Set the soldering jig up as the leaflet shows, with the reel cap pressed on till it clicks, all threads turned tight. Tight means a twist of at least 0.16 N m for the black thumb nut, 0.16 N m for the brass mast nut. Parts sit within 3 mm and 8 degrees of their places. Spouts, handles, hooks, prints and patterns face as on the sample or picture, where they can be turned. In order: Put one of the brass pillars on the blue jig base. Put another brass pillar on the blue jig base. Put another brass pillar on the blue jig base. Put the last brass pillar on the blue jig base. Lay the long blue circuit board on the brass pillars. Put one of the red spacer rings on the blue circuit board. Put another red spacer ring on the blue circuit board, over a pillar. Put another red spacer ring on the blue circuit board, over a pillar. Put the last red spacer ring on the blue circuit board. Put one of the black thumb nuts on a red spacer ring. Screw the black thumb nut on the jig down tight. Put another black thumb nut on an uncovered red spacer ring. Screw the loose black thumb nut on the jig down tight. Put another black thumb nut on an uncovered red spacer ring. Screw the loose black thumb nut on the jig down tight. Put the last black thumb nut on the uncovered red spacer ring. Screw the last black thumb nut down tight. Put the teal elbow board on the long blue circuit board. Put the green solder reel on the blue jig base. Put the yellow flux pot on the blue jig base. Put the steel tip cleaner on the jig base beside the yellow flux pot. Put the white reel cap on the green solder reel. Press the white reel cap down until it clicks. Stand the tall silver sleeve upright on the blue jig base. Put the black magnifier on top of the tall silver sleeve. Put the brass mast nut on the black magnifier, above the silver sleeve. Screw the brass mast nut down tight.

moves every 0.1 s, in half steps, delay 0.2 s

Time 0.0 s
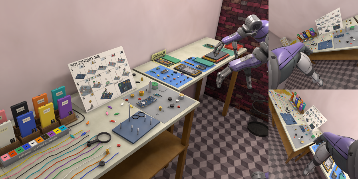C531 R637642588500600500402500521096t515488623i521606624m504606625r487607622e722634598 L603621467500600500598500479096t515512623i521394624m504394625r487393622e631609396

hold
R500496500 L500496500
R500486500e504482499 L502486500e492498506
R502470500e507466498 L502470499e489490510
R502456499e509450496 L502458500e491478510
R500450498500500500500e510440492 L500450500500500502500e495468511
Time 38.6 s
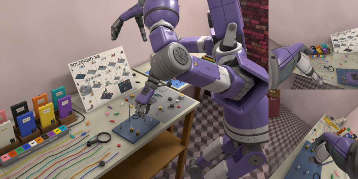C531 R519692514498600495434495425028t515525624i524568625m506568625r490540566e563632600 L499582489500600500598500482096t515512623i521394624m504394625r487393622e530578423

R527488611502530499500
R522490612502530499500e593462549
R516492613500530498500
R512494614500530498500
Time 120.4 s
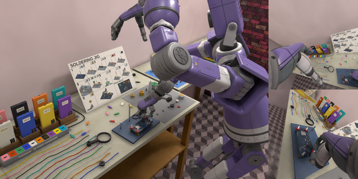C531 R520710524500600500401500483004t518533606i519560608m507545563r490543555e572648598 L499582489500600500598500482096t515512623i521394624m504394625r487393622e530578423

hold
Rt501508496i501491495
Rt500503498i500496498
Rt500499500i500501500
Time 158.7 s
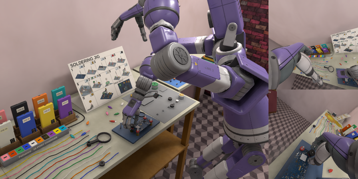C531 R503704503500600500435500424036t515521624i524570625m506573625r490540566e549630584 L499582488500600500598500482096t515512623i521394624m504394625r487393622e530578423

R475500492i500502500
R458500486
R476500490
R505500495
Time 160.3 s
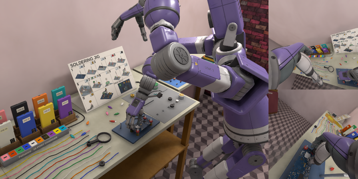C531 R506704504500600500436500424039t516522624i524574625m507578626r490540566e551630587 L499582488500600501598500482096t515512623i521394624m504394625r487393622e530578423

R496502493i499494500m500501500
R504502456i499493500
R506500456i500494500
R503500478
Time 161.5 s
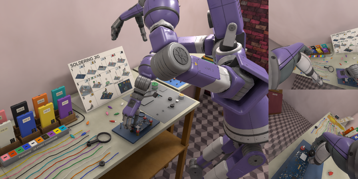C531 R503704503500600500447501415027t516527623i523568625m506571625r490540565e547624583 L499582489500600500598500482096t515512623i521394624m504394625r487393622e530578423

R498498500500430500500
R502500500498418500500t499494502
R500498498498414500500t500497501
R502500499498422500500t500503500i500495500m500496500
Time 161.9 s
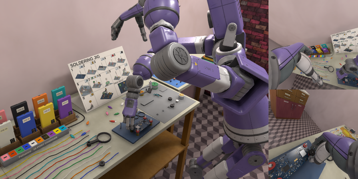C531 R502705503500600501482501402028t515526624i523568626m506569625r490540566e547629581 L499582489500600500598500482096t515512623i521394624m504394625r487393622e530578423

R500500498500452500500t500507500i500493500m500495500
R500500500m500495500
Rt500505500m500495500
Rt500500499i500499499m500495500
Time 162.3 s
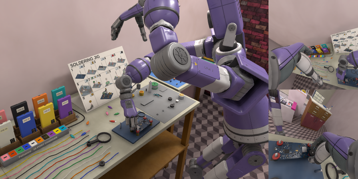C531 R503704503500600499532499405025t515526625i523566626m506567625r490540566e544635571 L498582488500600500598500482096t515512623i521394624m504394625r487393622e530578423

Rt501507498i500494498m500497499
Rt502517495i499489497m500494497r500500497
Rt503523493i498486496m500491495
Rt502520493i498488496m500492496r500500497
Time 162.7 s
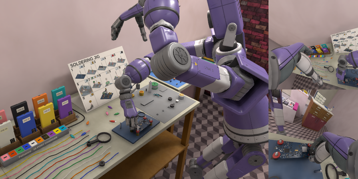C531 R503704503500600500533500406019t515529624i524564626m506563626r490540566e544635570 L498582488500600500598500482096t515512623i521394624m504394625r487393622e530578423

R500500500500502500500i498488496r500500497
R500500500500510500500t502519494r500500497
R500500500500522500500
R500500500500542502500t503519494r500501497
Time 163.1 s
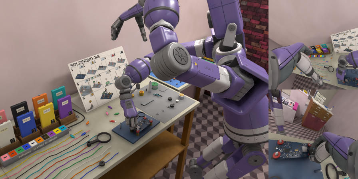C531 R503704503500600500532500405017t515531624i525563626m506563625r490540562e544635570 L498582489500600500598500482096t515512623i521394624m504394625r487393622e530578423

R500500500500556502500e514482544
R500500500500562500500
R500500500500562500500t504522492i497487496m499491496r500501498
R500500500500564500500t504525491i497485495m499489496r500501498
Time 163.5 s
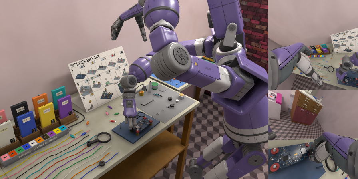C531 R503704503500600500501500400017t514531624i525563626m507563625r490541558e546633577 L499582489500600500598500482096t515512623i521394624m504394625r487393622e530578423

R500500500498564500500t504527489i496484494m499488495e504472519
R500500500498564500500r500501499e508496516
R500500500500564500500m500489495
R500500500500564500500
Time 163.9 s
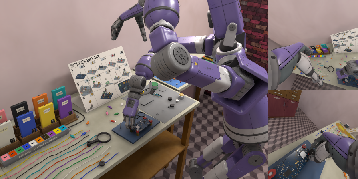C531 R503704503500600500458500409016t515531624i524563626m506562625r490542556e547627583 L499582489500600500598500482096t515512623i521394624m504394625r487393622e530578423

R498500500500566500500
R498500500500566500500
R498500500500564500500
R498500500500564500500
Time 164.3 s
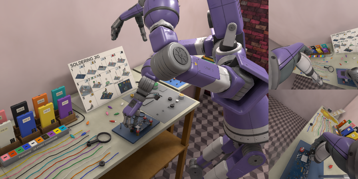C531 R503704503500600500422500437016t515531624i524563626m506562625r490543556e550633585 L498582489500600500598500482096t515512623i521394624m504394625r487393622e530578423

R498500500500564500500e499534469
R498500500500564500500
R498500500502564500500
R498500500502566500500e489528450
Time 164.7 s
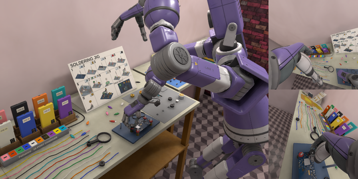C531 R503704503500600500403500477016t515531624i524563626m506562625r490543556e552642580 L499582489500600500598500482096t515512623i521394624m504394625r487393622e530578423

R498500500500564500500
R498500500500562500500e488518446
R498500500502558500500e488508448
R498498500502536500500
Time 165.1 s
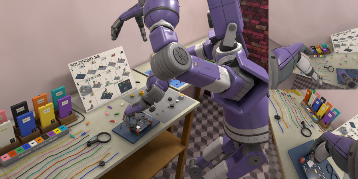C531 R503704503500600499402500522016t515531624i524562625m506562625r490543556e550648571 L499582489500600500598500482096t515512623i521394624m504394625r487393622e530578423

hold
R498500501500502498500
hold
hold
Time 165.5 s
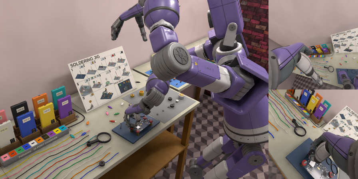C531 R503704503500600500409500542016t515531624i523562625m506562625r490543556e549650564 L499582489500600500598500482096t515512623i521394624m504394625r487393622e530578423

R498498501500502500500t502520493i498489496m500493497
Rt501506498i500497499m500498499
R500500502t500499500i500501500m500501500
R500500502500490500500t500499500i500502500m500502500
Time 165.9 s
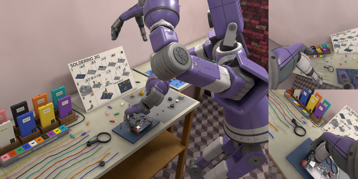C531 R503704503500600500410500544017t515530624i524562625m506562625r490543556e549650564 L499582488500600500598500482096t515512623i521394624m504394625r487393622e530578423

R500500500500454500500t500499500m500502500
R500500500500414498500t500499500i500502500m500503500e505464573
R500500502500392498500t500495500i500506500m500506500r500499502
R501500502500386500500t500495500i500505500m500506500r500499505e510444580
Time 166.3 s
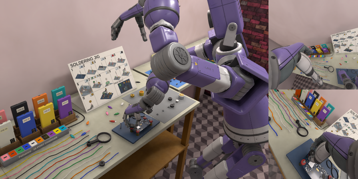C531 R503704503500600500401500516022t515527624i524565625m506564625r490543556e550647571 L498582488500600501598500482096t515512623i521394624m504394625r487393622e530578423

R502500500500386500500r500497506
R502500499498390500500t500499500r500498506e495428540
R500500498498410500500r500499505e484424517
R498498501498428500500t500501500
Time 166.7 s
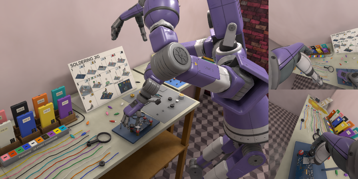C531 R503705503500600501414501450032t515523624i524570626m506570625r490541561e551638582 L499582489500600500598500482096t515512623i521394624m504394625r487393622e530578423

R500500502499440498500r500500502
R500498502498446500500
R498498501500448500500
R498500500500448500500e502530492
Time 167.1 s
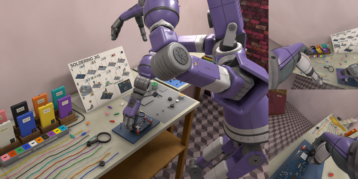C531 R503705503500600500449501414032t515523624i524570626m506570625r490540565e547624583 L498582489500600500598500482096t515512623i521394624m504394625r487393622e530578423

R500500498498446500500e512562495
R502500500498442500500e512568486
R500500502500424500500
R500500500500408500500t500502500i500497500m500499501
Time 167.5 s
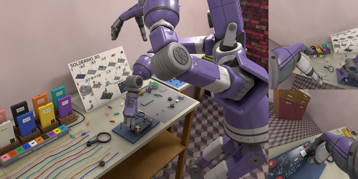C531 R503704503500600500484500401032t515524624i524570626m506570625r490540566e547628581 L498582489500600500598500482096t515512623i521394624m504394625r487393622e530578423

R500500498500430500500t500508500i500495500m500493501
R500500498t500510500i500495500m500489500
Rt500505500i500494500m500494500
Rt500499500i500494500
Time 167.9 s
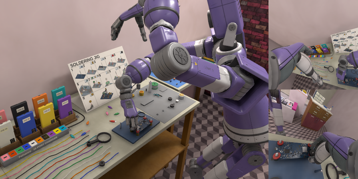C531 R503704503500600500534500406021t515529625i524565626m506565626r490540566e544636570 L498582488500600500598500482096t515512623i521394624m504394625r487393622e530578423

Rt500505498i500498499m500496498
Rt502516495i499494498m500490496r500501498
R500500502t503526491i498491496m500487494r500500497
Rt502521493i498492497m500489495
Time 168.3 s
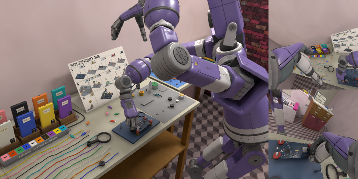C531 R503704503500600500533500406019t515529624i524563626m506564626r490540566e544636570 L499582488500600500598500482096t515512623i521394624m504394625r487393622e530578423

R500498500500502500500t502519494r500500497
R500498500500510500500m499488495r500500497
R500498500500520500500
R500498500500536500500r500500497
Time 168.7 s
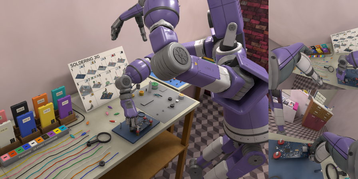C531 R503704503500600500532500405017t515531624i524563625m507564625r490540562e544636570 L498582489500600500598500482096t515512623i521394624m504394625r487393622e530578423

R500498500500552502500e516486547
R500498500500562502500
R500498500498564500500t502522492i499490497m500488495r500501498
R500500502498564500500t502524491i498489496m500487494
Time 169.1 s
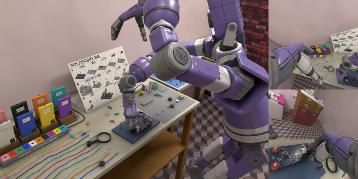C531 R503705503500600501498501400017t516531624i524563625m506563625r490540559e547633579 L498583489500600500598500482096t515512623i521394624m504394625r487393622e530578423

R500500502500564500500t502527490i498487496m500485494
R500498500500564500500r500501499
R500500500500566498500
R500500498498564500500m499485493r500501499
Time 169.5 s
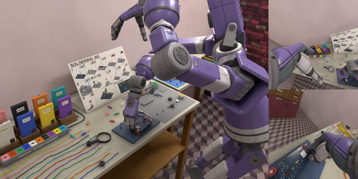C531 R503705503500600501460500408016t516532624i524563625m506563626r490541557e548629583 L499582488500600500598500482096t515512623i521394624m504394625r487393622e530578423

R500500500500564500500
R498500500500566500500
R498498500500566500500e508542485
R498498501500564502500
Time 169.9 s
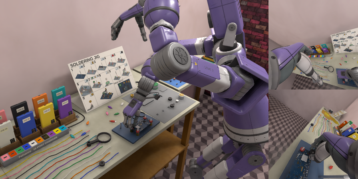C531 R503704503500600500424500435016t516532624i524563625m505563626r490542556e551633585 L498582489500600500598500482096t515512623i521394624m504394625r487393622e530578423

R498500501500564502500
R498498501500564500500t501520493i498491497m501489495r500501499e496530464
R498498501500564500500t500518494m501490496
R498500501500564500500r500501500
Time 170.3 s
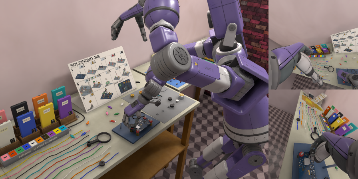C531 R503704503500600499403500475016t516532624i524563625m505563625r490543556e552642581 L499582488500600500598500482096t515512623i521394624m504394625r487393622e530578423

R498500501502564500500t501521493e490526448
R498498501502564500500t502524491i498490497m499488495
R500498502502560500500t502527489i498489496m499487494
R500500502500540500500t503528489i498488496m499486494
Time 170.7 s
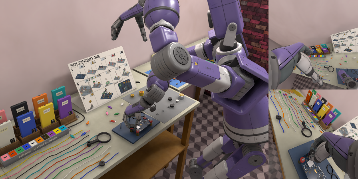C531 R503704503500600500402500520017t515531625i524562625m507563626r490544556e551648572 L499582488500600500598500482096t515512623i521394624m504394625r487393622e530578423

R499500504500518500500
Rt505527489m499485493
hold
R500500500500500500500
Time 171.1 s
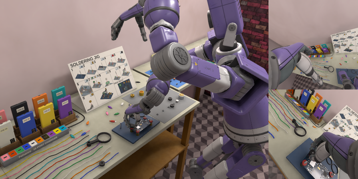C531 R503704502499600499410500543016t513531624i525562625m506563626r490544556e550652564 L499582488500600500598500482096t515512623i521394624m504394625r487393622e530578423

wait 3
R500500500500500500500
Rt506527489i497489496
hold
hold
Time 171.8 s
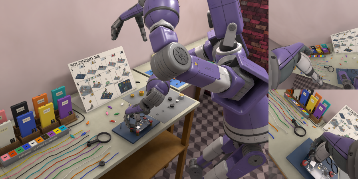C531 R503704502499600499410500544016t513532624i525561625m506563625r490544556e550652564 L499582488500600500598500482096t515512623i521394624m504394625r487393622e530578423

hold
R500500502t503514496i498494498m500493497
R499498504502500499500t499500500i500499500m500499500
Rt500499500i500501500m500501500
R499500504500492498500t500499500i500501500m500502500
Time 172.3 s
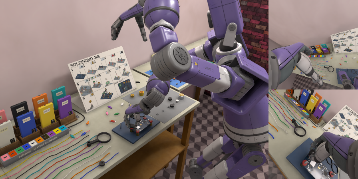C531 R503705502499600499410500544016t514531624i524562625m506563625r490544556e550652564 L499582489500600500598500482096t515512623i521394624m504394625r487393622e530578423

R500500502500454500500t500499500i500502500m500503500
R500500502500414500500i500503500m500503500e507466574
R501500502500394500500t500494499i500507500m500505500r500498504
R501500502500388500500t501494499i499505500r500497506e511444581
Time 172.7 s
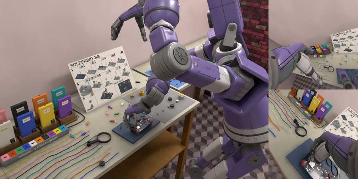C531 R503704503500600500405500532021t514528625i525564625m506565626r490544556e550651567 L498582488500600500598500482096t515512623i521394624m504394625r487393622e530578423

R502500499498388500500r500497506
R502500499499388498500t501499500m501501500r500499505
R502500500498404500500r500500504e480424522
R498496501498426501500t500502500r500500503
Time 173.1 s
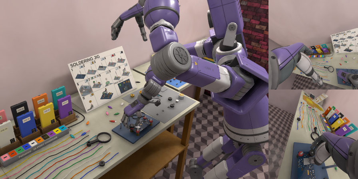C531 R503705503500600501414501450033t515522624i524570625m506570626r490540562e552637584 L499582489500600500598500482096t515512623i521394624m504394625r487393622e530578423

R498498501498436500500r500500502
R498498500498440500500t500501500
R496498499500440500500r500500501
R498500500500440500500e503536486
